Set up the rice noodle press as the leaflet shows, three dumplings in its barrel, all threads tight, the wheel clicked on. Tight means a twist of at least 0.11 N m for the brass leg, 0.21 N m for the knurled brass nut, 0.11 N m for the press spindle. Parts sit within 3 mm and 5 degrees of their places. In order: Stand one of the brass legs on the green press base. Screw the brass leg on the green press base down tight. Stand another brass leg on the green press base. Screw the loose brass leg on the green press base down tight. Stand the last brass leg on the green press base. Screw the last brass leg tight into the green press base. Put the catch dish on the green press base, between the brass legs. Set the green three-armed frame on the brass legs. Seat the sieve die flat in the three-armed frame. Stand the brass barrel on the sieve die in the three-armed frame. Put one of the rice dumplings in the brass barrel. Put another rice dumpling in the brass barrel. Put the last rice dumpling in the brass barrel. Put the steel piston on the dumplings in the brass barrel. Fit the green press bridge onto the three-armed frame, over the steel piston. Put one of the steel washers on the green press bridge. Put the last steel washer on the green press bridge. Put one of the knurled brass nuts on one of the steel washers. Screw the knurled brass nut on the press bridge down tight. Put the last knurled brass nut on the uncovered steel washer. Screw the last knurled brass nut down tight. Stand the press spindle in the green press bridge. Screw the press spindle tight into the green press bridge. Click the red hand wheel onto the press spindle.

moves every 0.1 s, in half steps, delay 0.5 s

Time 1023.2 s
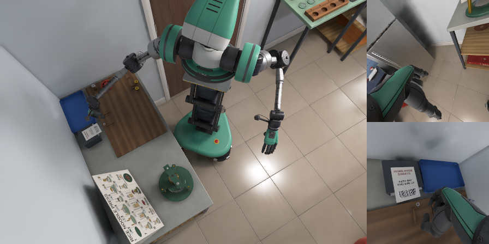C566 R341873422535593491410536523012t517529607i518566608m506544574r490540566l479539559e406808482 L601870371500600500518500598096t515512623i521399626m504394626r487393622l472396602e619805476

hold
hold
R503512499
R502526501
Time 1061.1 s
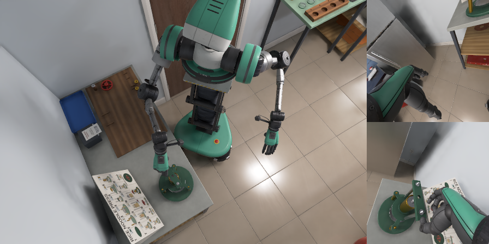C566 R458828328500600500500500400053t517508623i518591626m505559612r490540566l478539559e431805429 L601871371500600500518500598096t515512623i521399626m504394626r487393622l472396602e620805476

R499492502t500506501i500488501m500490500
R497484503500498500500t500512501i500485501m500487500
R490478513500494500500t500515501i500488500m500488500
R481476525498488499500t500513500i500489500m500488500
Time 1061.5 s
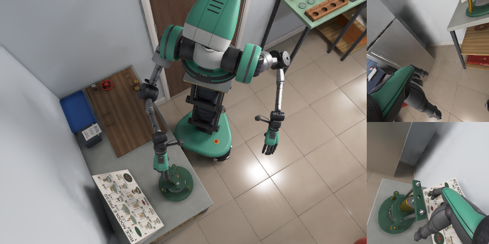C566 R458828328500600500500500400096t515488623i523605624m506605625r490540566l478539559e431805429 L601871371500600500518500598096t515512623i521399626m504394626r487393622l472396602e620805476

R471480540500482500500t500512500i500488500m500488500
R461486553501478498500t500514500i500488500m500488500
R453502561501474498500t500503500i501500500m500499500
R450522564501472498500t500506500i500499500m500498500r500500499l501500499
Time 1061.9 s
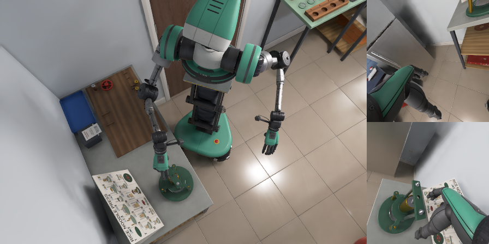C566 R457826329500600500501500400082t515497624i523592625m506595625r490540566l478539559e430805430 L601871371500600500518500598096t515512623i521399626m504394626r487393622l472396602e620805476

R453542561503474499500t500501500i500497500m500497500r500501500l501500500
R458558554502476501500t500504500i500495500r500500501
R467564543500482500500t500504500i500496500m500495500r500500501
R476562531500486500500m500499500r500499500
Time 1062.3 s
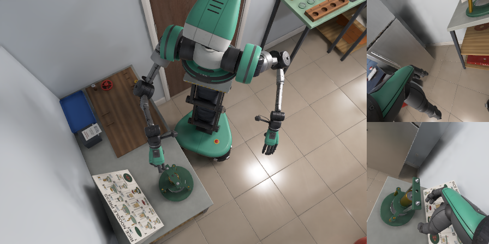C566 R450822338500600499515499401052t515513624i523578625m506581625r490540566l478539559e421807439 L601871371500600500518500598096t515512623i521399626m504394626r487393622l472396602e620805476

R484550522502490501500t499500500m500499500
R489536515503494499500t500501500i500499500m500499500
R494520508t500506499i500497499m500496499r500501498l500500499
Rt500501500i500500499m500499500r500501500l500500501
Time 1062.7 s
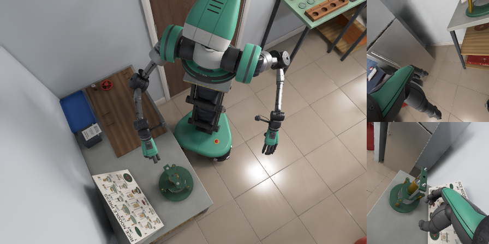C566 R440833351499600500533500406047t515515624i524576626m506578625r490540566l479539559e414810453 L601871371500600500518500598096t515512623i521399626m504394626r487393622l472396602e620805476

R500502500i500501500l500500501
Rr500500501l500500501
R500500500
hold
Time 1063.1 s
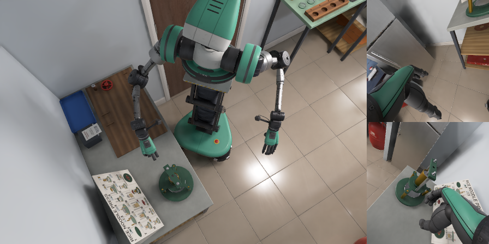C566 R437842355500600500540500408043t515517624i524575626m506576625r490540566l479539559e414812457 L601871371500600500518500598096t515512623i521399626m504394626r487393622l472396602e620805476

B499500499
B495500491
B488501475
B480502459
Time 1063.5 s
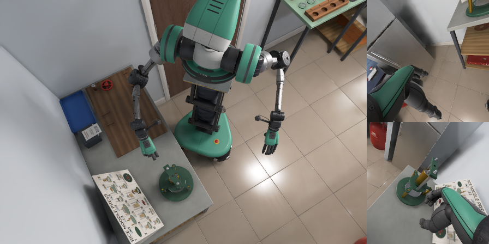C566 R437843355500600501540500408042t515518624i524576625m506575625r490540566l479539560e414812457 L601871371500600500518500598096t515512623i521399626m504394626r487393622l472396602e620805476

R503494508497500501500 B473503446
B468503438
B466504434
R502500501 B468504436
B472503444
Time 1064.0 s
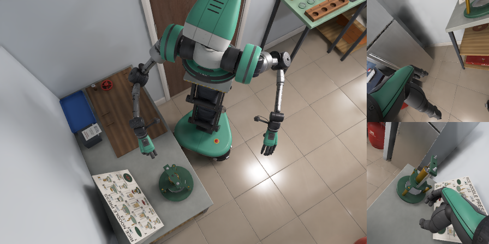C566 R433843362500600501535501406042t515518624i524576625m506575625r490540566l479539560e416812469 L597871369500600500524500597096t515512623i521399626m504394626r487393622l472396602e622805473

B478502456
B486501471
B494500488
hold
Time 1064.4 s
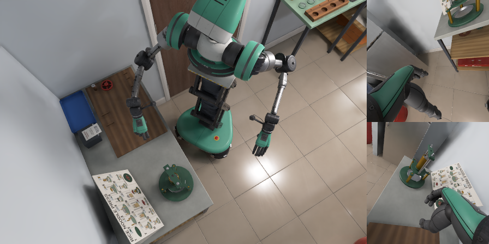C566 R423842393500600500517500401042t515518624i524576625m506575625r490540566l479539560e426812501 L585870369500600500541500591096t515512623i521399626m504394626r487393622l472396602e629805466

hold
hold
R502498501
hold
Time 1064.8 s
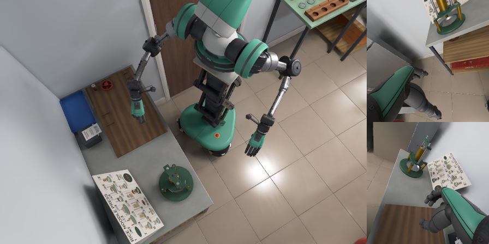C566 R419842412500600500505500400042t515518624i524576625m506575625r490540566l479539560e432812516 L578871369500600500551500586096t515512623i521399626m504394626r487393622l472396602e632805461

hold
hold
hold
hold
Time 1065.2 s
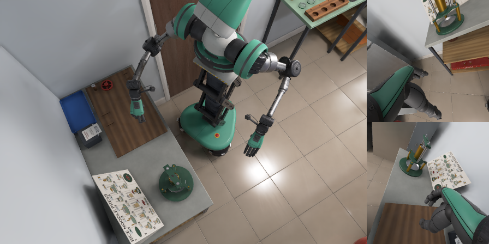C566 R418843411500600500505500400042t515518624i524576625m506575625r490540566l479539560e432812515 L578871369500600500551500586096t515512623i521399626m504394626r487393622l472396602e632805461

hold
R496506516500494500500
R491512531500488500500
R484522550500482500500
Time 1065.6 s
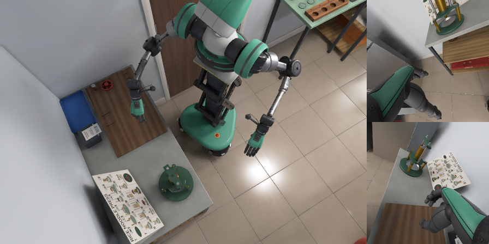C566 R419843411500600500505500400042t515518624i524576625m506575625r490540566l479539560e432812515 L578871369500600500551500586096t515512623i521399626m504394626r487393622l472396602e632805461

R478528564500476500500
R473536582500472500500
R471542592500468500500
R471542596501464498500
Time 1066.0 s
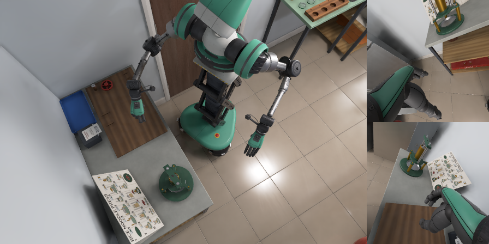C566 R418844413500600500508500400042t515518624i524576625m506575625r490540566l479539560e432812518 L578871369500600500551500586096t515512623i521399626m504394626r487393622l472396602e632805461

R469542595501464498500
R469544595503464499500
R469544595502464501500
R469544595502464501500
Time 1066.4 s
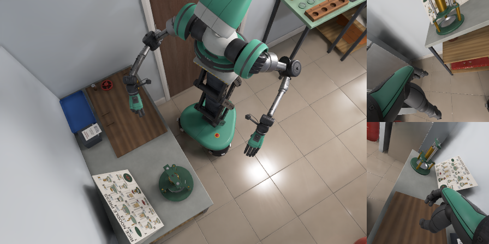C566 R413851428499600500527500404042t515518624i524576625m506575625r490540566l479539560e432810531 L578871369500600500551500586096t515512623i521399626m504394626r487393622l472396602e632805461

R471544596503464499500
R471544596503464499500
R469542595500464500500
R469542595502464501500
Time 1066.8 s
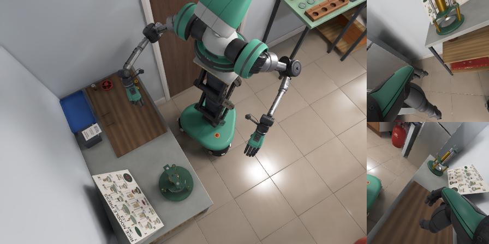C566 R407860449500600500552500415042t515518624i524576625m506575625r490540566l479539560e432806541 L578871369500600500551500586096t515512623i521399626m504394626r487393622l472396602e632805461

R469542595502464501500
R471542596502464501500
R472542594502464501500
R474538584503468499500
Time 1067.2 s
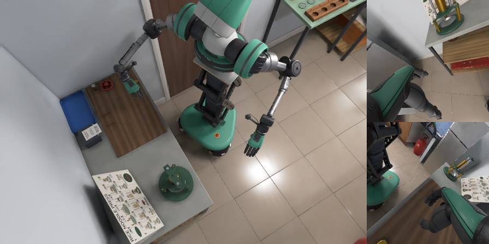C566 R400870470500600499573500432042t515518624i524576625m506575625r490540566l479539560e433804545 L578871369500600500551500586096t515512623i521399626m504394626r487393622l472396602e632805461

R479532571504472500500
R484526554504478502500
R488518538502484501500
R494508519
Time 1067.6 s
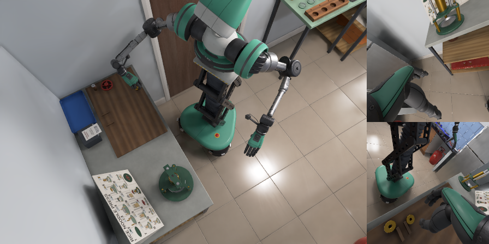C566 R393879491500600499589499454042t515518624i524576625m506575625r490540566l479539560e432804545 L578871369500600500551500586096t515512623i521399626m504394626r487393622l472396602e632805461

hold
R500500500
hold
hold
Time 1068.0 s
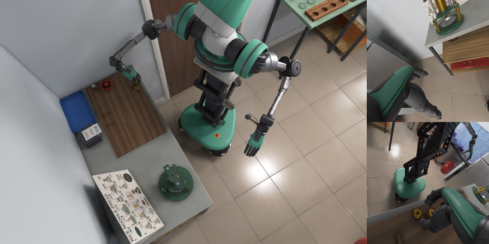C566 R389886505500600499596499471042t515518624i524576625m506575625r490540566l479539560e431804541 L578871369500600500551500586096t515512623i521399626m504394626r487393622l472396602e632805461

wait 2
R502506496500498500500
R502514494
R505522493
R503530493500498500500t500503500i500497500m500497500
R502530496t500504500i500499500m500499500l500500499
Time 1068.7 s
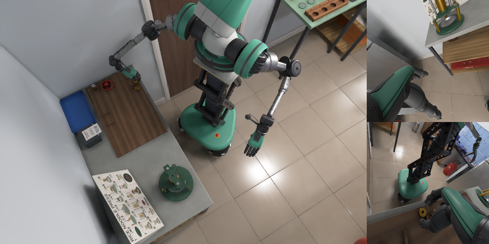C566 R388887506500600500596500473042t515518624i524576625m506575625r490540566l479539560e431804541 L578871369500600500551500586096t515512623i521399626m504394626r487393622l472396602e632805461

R501522498t500508499i500496500m500497500r500500498l500500498
Rt500501500i500499500m500499500r500499500l501500500
R500502500t500505499i500497499m500497499r500500499l501500500
Rt500498500i500499500m500499500r500500501l500500501
